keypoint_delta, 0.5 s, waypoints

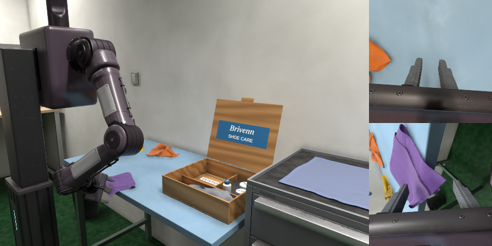R -331 524 1049, 26 57 78, -18 82 -54, 79. L -320 407 1407, 16 98 -14, -85 6 -52, 28. Base. Camera 523, 0 21 98, 100 0 0

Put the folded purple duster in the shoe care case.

R509496529498513492503487509 L500500500 B500500500
